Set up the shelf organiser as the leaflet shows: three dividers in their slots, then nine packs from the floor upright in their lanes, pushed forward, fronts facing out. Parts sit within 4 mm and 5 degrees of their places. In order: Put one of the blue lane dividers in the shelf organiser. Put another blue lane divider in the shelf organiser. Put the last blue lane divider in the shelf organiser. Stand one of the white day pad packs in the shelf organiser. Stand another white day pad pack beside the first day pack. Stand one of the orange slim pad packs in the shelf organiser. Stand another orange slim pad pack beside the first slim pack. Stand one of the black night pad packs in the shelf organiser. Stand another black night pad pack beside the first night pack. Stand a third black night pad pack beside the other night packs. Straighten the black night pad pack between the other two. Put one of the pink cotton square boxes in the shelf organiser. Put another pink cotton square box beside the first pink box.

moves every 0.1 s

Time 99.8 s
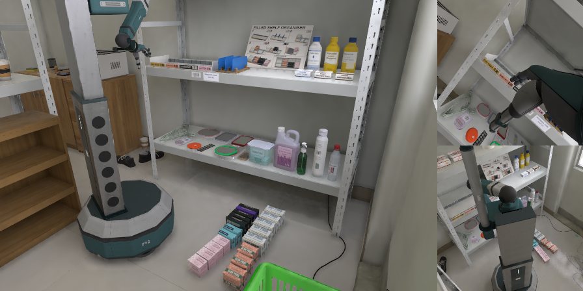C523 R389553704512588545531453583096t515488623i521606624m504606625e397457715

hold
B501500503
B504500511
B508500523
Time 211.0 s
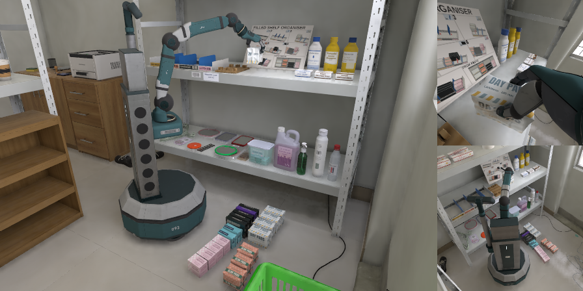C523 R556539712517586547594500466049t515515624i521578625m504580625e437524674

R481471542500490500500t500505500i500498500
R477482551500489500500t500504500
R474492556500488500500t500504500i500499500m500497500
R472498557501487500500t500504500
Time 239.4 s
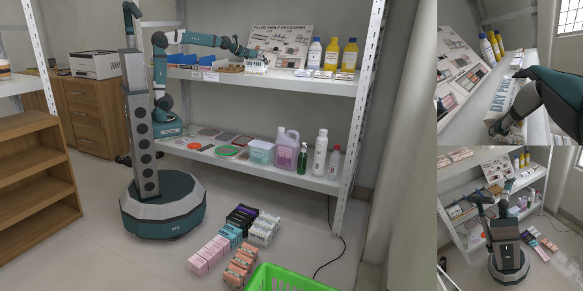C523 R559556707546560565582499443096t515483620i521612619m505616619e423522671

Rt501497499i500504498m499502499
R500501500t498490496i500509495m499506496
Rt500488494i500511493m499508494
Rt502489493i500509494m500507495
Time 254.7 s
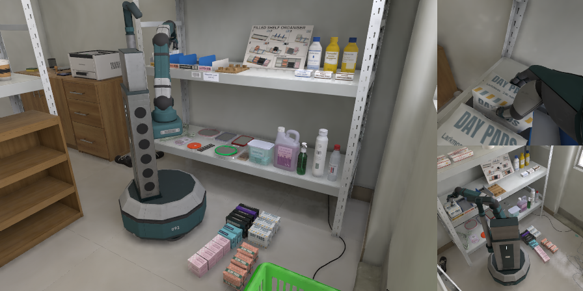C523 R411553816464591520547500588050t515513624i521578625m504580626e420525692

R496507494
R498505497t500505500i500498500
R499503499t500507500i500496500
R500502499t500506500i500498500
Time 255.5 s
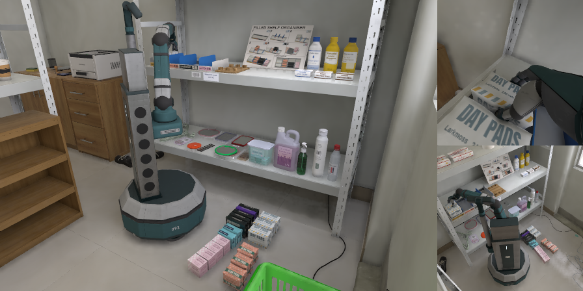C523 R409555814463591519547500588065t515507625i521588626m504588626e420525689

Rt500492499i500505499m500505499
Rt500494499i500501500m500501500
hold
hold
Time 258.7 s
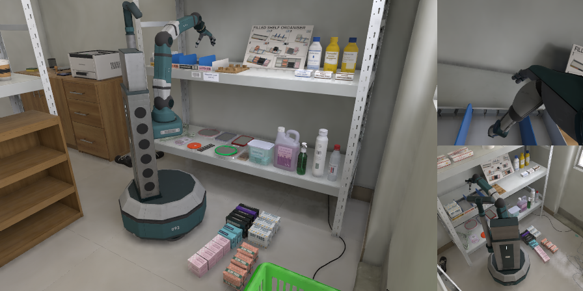C523 R479539792482590539583493555096t515481619i521613621m504613622e426523680

R565500457501514495500
R563501454501513495500
R560500450501514495500
R557500446501514494500
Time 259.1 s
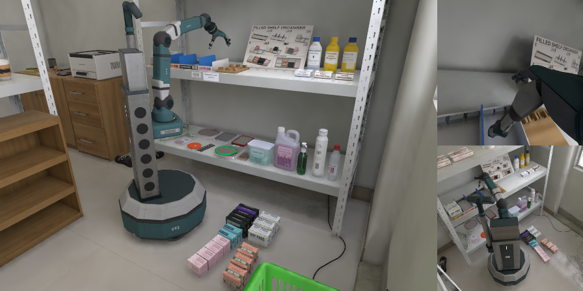C523 R504539774496590543592486538096t515481619i521613620m504613622e425523675

R553500443501514494500
R550500441500514494500
R546500438499513494500
R543500435498513495500
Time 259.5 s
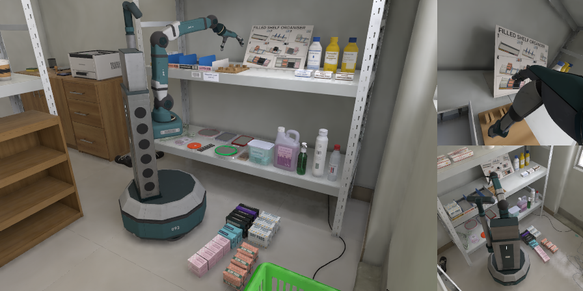C523 R524539750511590543596479519096t515481619i521613620m504613622e422522671

R538500432497514496500
R535500430497514497500
R531500429496514497500
R527500427495513498500
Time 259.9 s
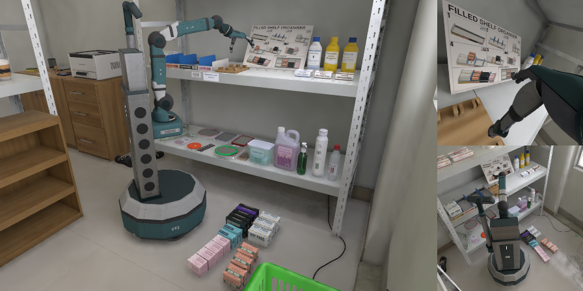C523 R538539722523591536597475501096t515481619i521613620m504613622e419522669

R522500425495514498500
R518500424495514499500
R512500424495514499500
R508501423495514499500
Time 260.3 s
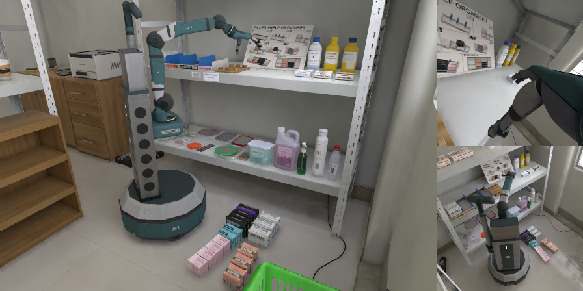C523 R545539692530592525595474483096t515481619i521613620m504613622e417522669

R503503424494513499500
R499507425494513500500
R495516428495513500500
R492527433495512501500
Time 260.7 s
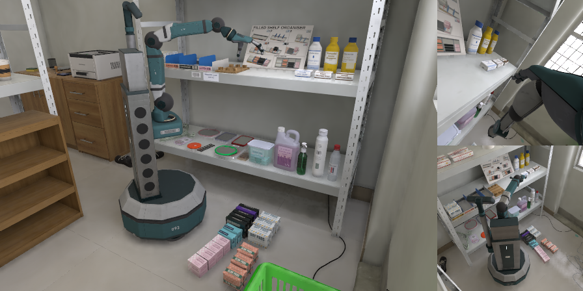C523 R545544663534593513590472468096t515481619i521613620m504613622e414523671

R489539440494510501500
R487549446494509501500
R487556453495508501500
R487561457495507502500
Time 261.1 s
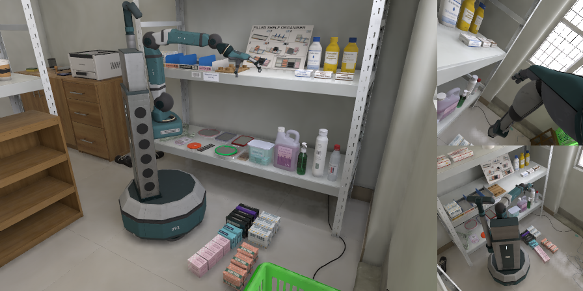C523 R540565642534594503586470459096t515481619i521613620m504613622e411523672

R487564461495506502500
R486565465495505502500
R486567467495505502500
R487567469495504502500
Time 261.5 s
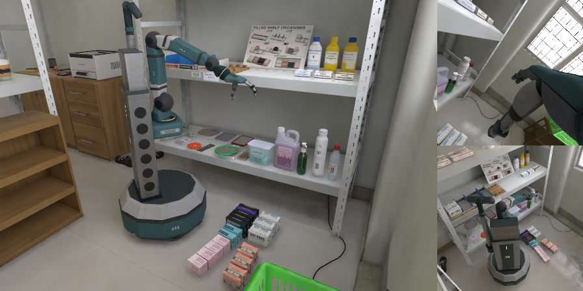C523 R535593628531595495584470455096t515481619i521613620m504613622e415523672

R487567471496504502500
R487568472496504502500
R487568473496504502500
R488568474497504503500
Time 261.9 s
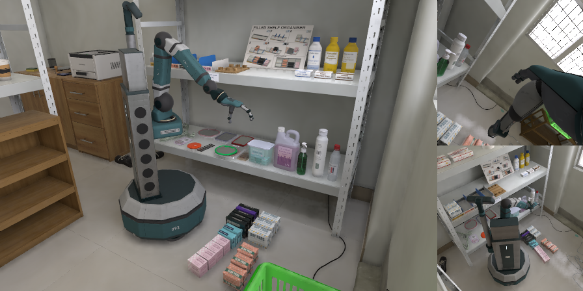C523 R530622616528595488582470452096t515481619i521613620m504613622e428523666

R489568474497504504500
R490569474498503505500
R490568474499503506500
R491564476500503506500
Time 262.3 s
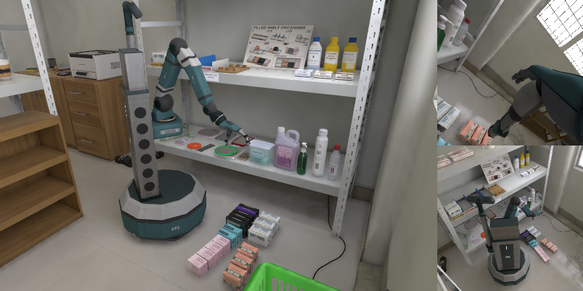C523 R526651606520597485582475449096t515481619i521613620m504613622e450530651

R495540484
R498514494
hold
R499499499500500500500
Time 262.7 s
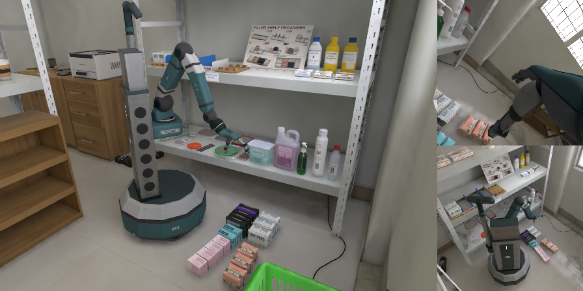C523 R525658603518597485582477448096t515481619i521613620m504613622e457535645

R499504497500500501500
R498528489501501503500
R498554480501502505500
R498568476502502507500
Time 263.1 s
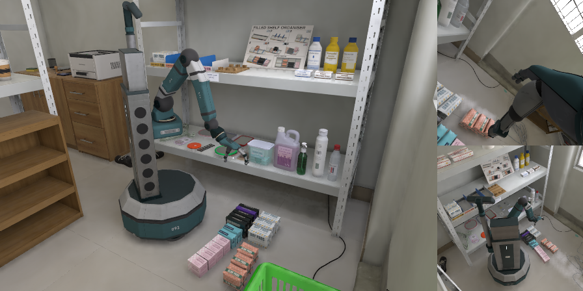C523 R524674598512598486582482446096t515481619i521613620m504613622e465542638

R499568476502502506500
R501569476502502506500
R504569475502501506500
R507568475501501505500
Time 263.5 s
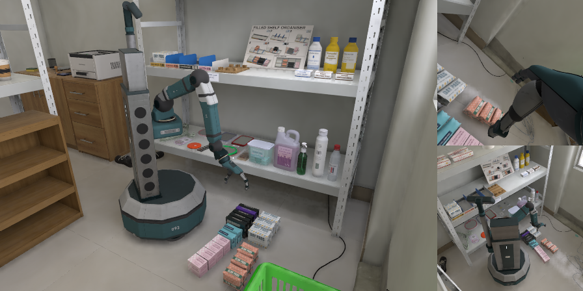C523 R525703588502599489582492444096t515481619i521613620m504613622e478565623

R510567476501501504500
R514567476501500504500
R518567476501500503500
R521566477501500502500
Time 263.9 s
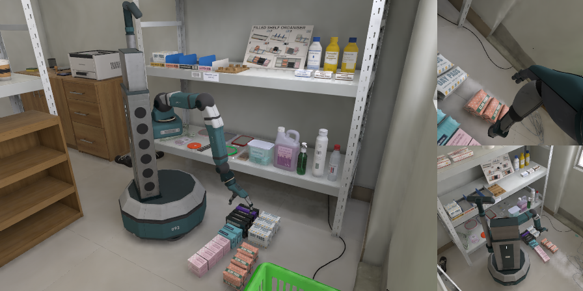C523 R531732578497600492582498443096t515481619i521613620m504613622e484593615

R523565478501499502500
R523561480
R521553482499499500500
R516539487
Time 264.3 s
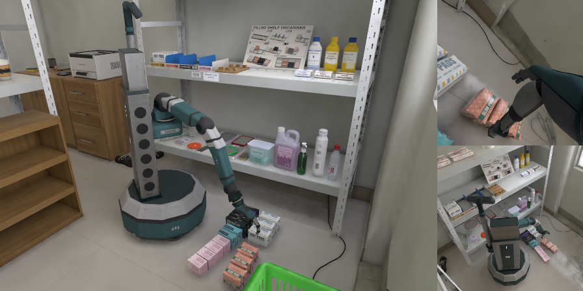C523 R540757569494600493583501444096t515481619i521613620m504613622e484625615

R511524492
R506511496
R503503498500500500500
R501499499500500500500
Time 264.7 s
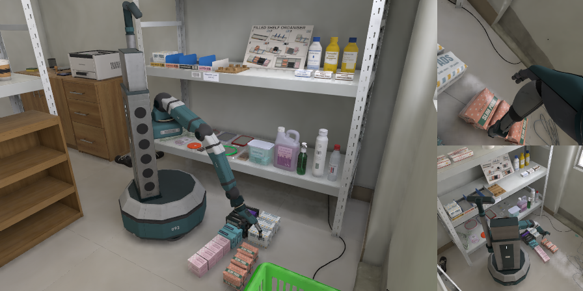C523 R542762568494600493583501444096t515481619i521613620m504613622e481636617

hold
hold
hold
R501501500
R500506500e500507500
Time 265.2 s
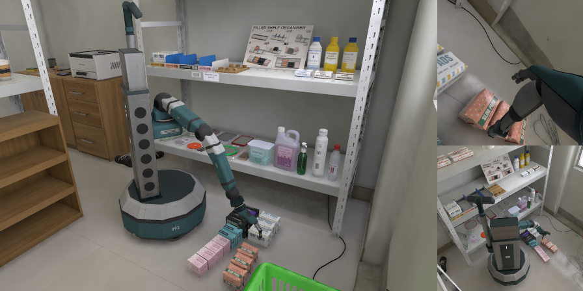C523 R542762568495600492583500444096t515481619i521613620m504614622e481636617

R500514501e500513500
R500520500e500520500
R500524500e499525501
R500526500e498528502
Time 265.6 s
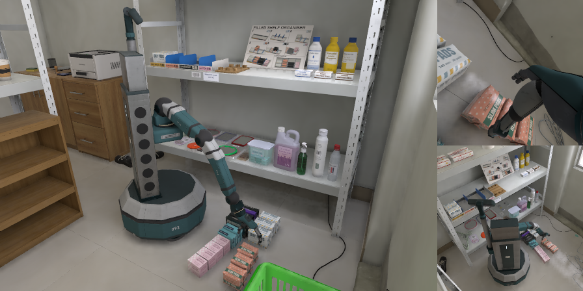C523 R542771568494600493583501444096t515481619i521613620m504613622e481644617

R500523500e499525501
R500519500e500519500
R500518500e500518500
R500518500e500518500
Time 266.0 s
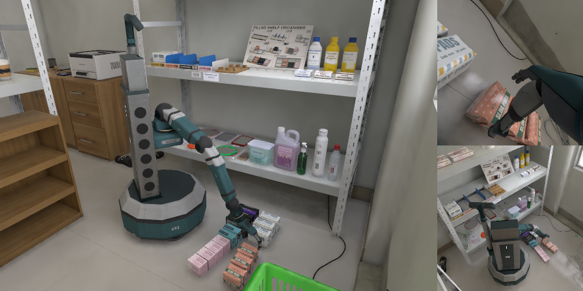C523 R542780568494600492583500444096t515481619i521613620m504613622e481654618

R500517500e501517500
R500518500e501518500
R500518500e500519500
R500518500e500518500
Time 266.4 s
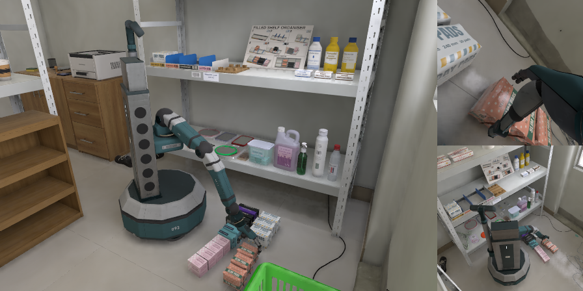C523 R542788568494600492583500444096t515481619i521613620m504613622e481662618

R500518500e501518500
R500519500e501519500
R500517500e501517499
R500512500e502510498
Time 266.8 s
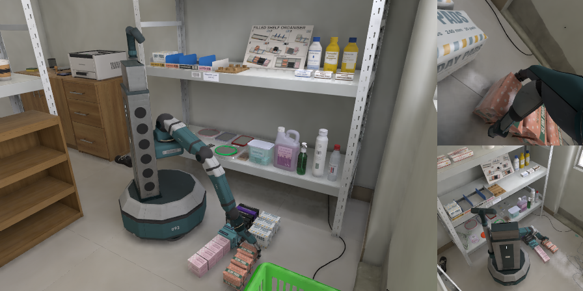C523 R542795568494600492583500444096t515481619i521613620m504613622e481669618

Re502504498
hold
hold
R500501500
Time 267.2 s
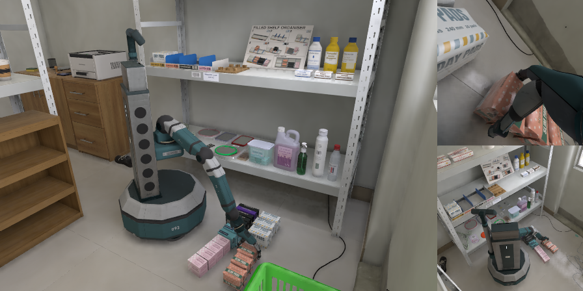C523 R542796568495600492583500444096t515481619i521613620m504613622e482670617

hold
Rt500504503i500493504m500493504
Rt500511505i500486505m500487504
Rt500512505i500486504m500487503
Rt500514503i500489502m500488501
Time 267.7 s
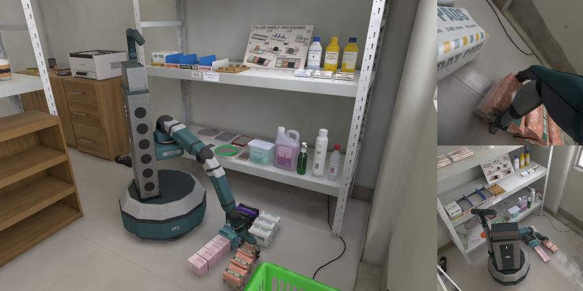C523 R542796568495600492583500444096t515488623i521602625m504603625e482670617

Ri500493501m500495500
Rt500496499i500494501m500495500
Ri500498501m500499500
Rt500504502i500490501m500493500
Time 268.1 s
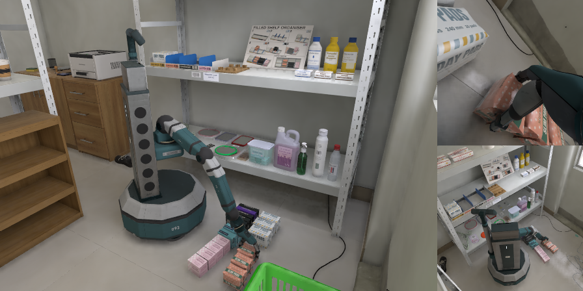C523 R542796568495600492583500444096t515486622i521597625m504598625e482670617

Rt501514504i500487501m500492500
Rt501518504i500486500m500491500
hold
Ri500491500
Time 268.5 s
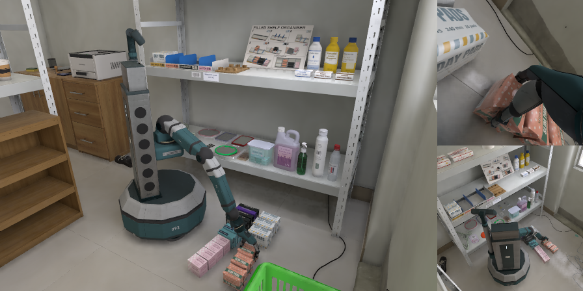C523 R542796568495600492583500444081t515495625i521590625m504592625e482670617

Rt500510502i500491500m500495500
Rt500510502m500495500
Ri500491500m500495500
hold
hold
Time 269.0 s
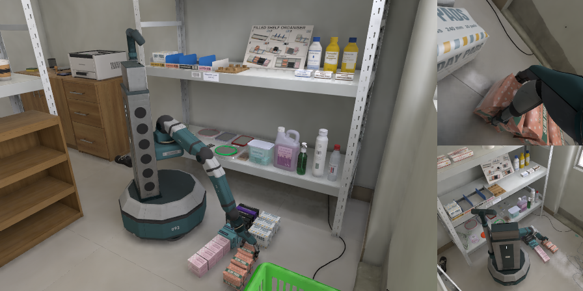C523 R542796568495600492583500444078t515497625i521589625m504591625e482670617

R500499500
R500494500e500494500
R500487500e500487500
R501480499e500480500
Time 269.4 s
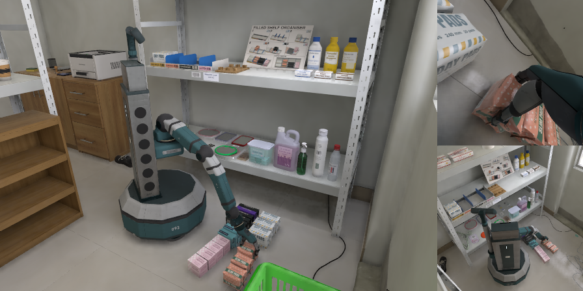C523 R542792568494600493583500444077t515497625i521588625m504590626e482667617

R500474500e502473498
R500474500e502473499
R500477500e500477500
R500478500t500510501e500479500
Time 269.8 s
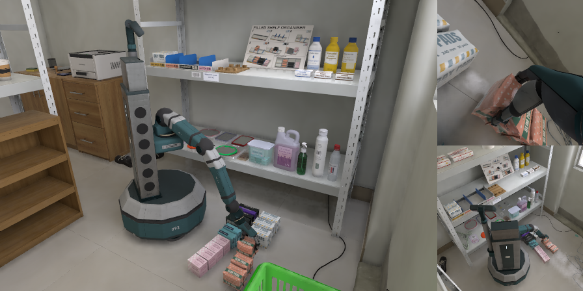C523 R542782568495600492583500444077t515497625i521588625m504590626e482657617

R500476500e500477500
R500478500e500478500
R500479500i500492500m500495499e500480500
R500478500t500508501m500496499e500478500
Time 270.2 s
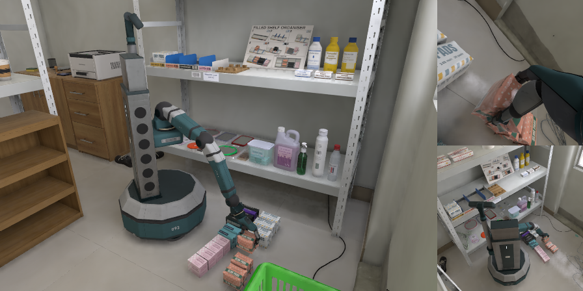C523 R542772568495600492583500444076t515498625i521588625m504590625e482647617

R500478500t500507501i500493500m500496500e500478500
R500479500t500505500i500495500m500497500e500480500
R500480500t500503500i500496500m500498500e499481500
R500483500t500503500i500497500e498485501
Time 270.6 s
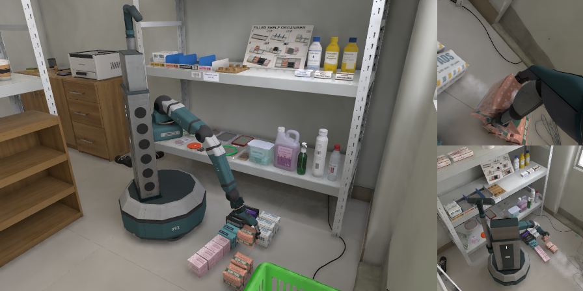C523 R542763568495600492583500444079t515494624i521588625m504590625e482638617

R500490500t500503501e498491501
Rm500498500e499497501
Rt500504501i500497500
hold
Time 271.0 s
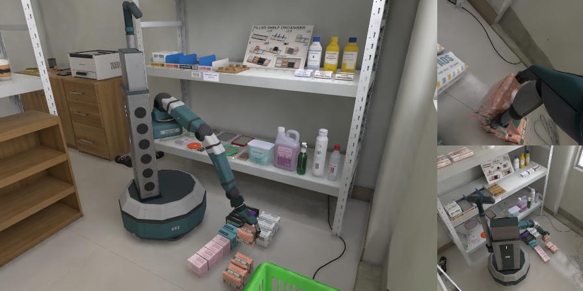C523 R542762568494600493583500444082t515492624i521589625m504590625e481636617

Rt500506501
hold
R499496500t500505501
R499489501
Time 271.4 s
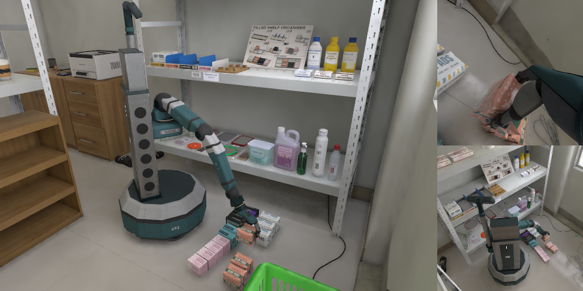C523 R542761568494600492583500444082t515492624i521589625m504590625e482635617

R498478502t500504501m500498500
R495464504499500499500
R492451506
R488442510499500499500
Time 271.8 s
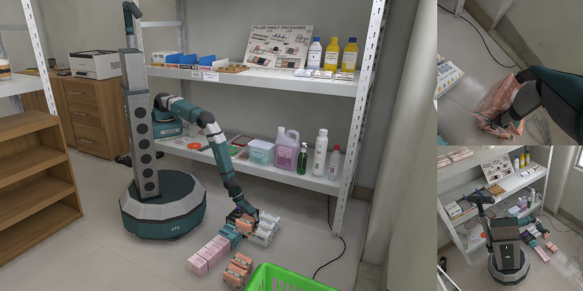C523 R539744570496600491583498444083t515491624i521589625m505590625e485617614

R483439514498500498500
R479439518498500497500
R478440521497500497500
R479440522497499497500
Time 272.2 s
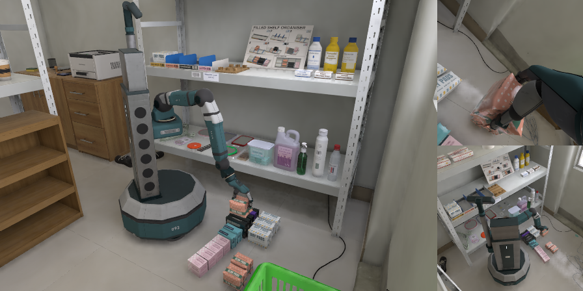C523 R531718578502599486583491445083t515491624i521589625m505590625e483588616

R481440523497499496500
R485440524497499496500
R489439525497498496500
R493439525497497497500
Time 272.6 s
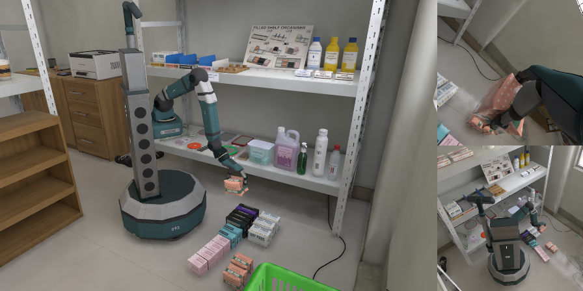C523 R525692588508598481583483448083t515491624i521589625m505590626e477563624

R496439524498496498500
R499437525499496499500
R502437525499495499500
R504438525500495500500
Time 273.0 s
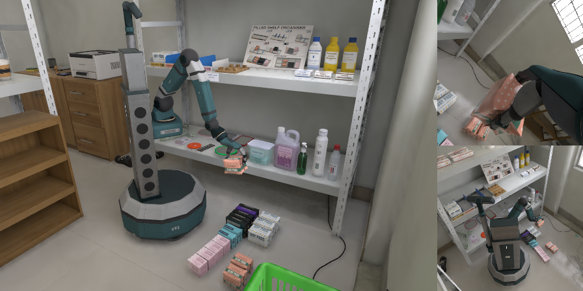C523 R525666598512597480586479454083t515491624i521589625m505590626e465542638

R505438525500495500500
R507437526500494500500
R509437525500494500500
R510438525501494501500
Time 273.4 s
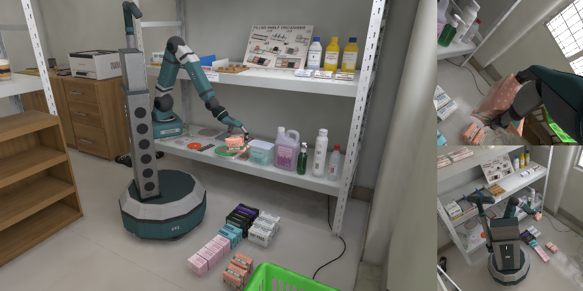C523 R527640609514597480590479461083t515491624i521589625m505590626e447528654

R511438526501494501500
R511438526501494500500
R512438526500494500500
R512438527500493500500
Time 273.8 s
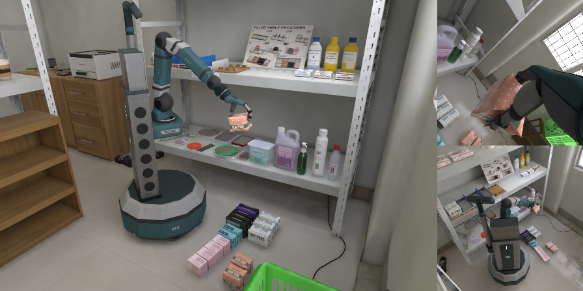C523 R532614619515597482593480469083t515491624i521589625m505590626e429523666

R513439529501493500500
R513440530501493500500
R513441531501492501500
R513442533501492501500
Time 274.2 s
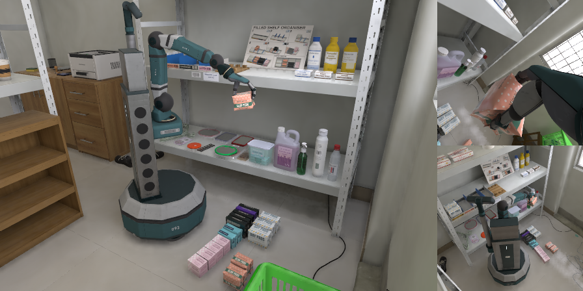C523 R537589632516597484596481480083t515491624i521589625m505590626e419522671

R515443536501491502500
R516446539501490503500
R516450542502490504500
R517454547502489505500
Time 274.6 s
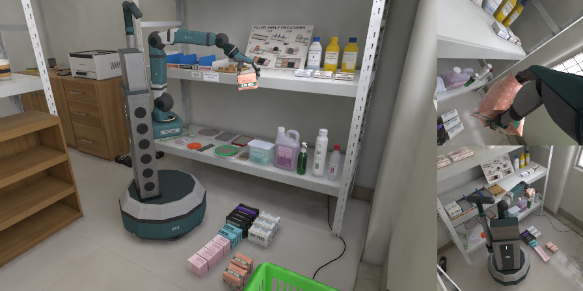C523 R542566648513598488599486493083t515491624i521589625m505590626e419522670

R518460551502488506500
R518468555501487506500
R518476560501487506500
R519484564501487505500
